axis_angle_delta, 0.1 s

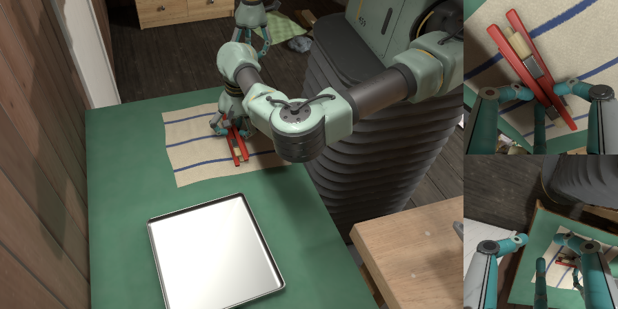R 354 -192 127, 1 5 -100, 13 99 5, 48, tips 0 -32 146, 28 16 147, -28 16 147. L 443 19 14, 0 0 -100, 100 3 0, 30, tips 0 30 134, 15 -12 132, -16 -11 131. Base. Camera 613 714 753, -14 -63 -76, -98 22 0

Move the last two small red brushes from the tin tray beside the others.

right position: 0.0 0.0 0.0; gripper: 4.8; thumb: 0.0 0.0 0.0; index: 0.0 0.0 0.0; middle: 0.0 0.0 0.0
left position: 0.0 -0.1 0.4; gripper: 3.9; thumb: 0.0 0.5 0.6; index: 0.7 -0.3 0.0; middle: -0.7 -0.3 0.0
base: 0.0 0.0 0.0
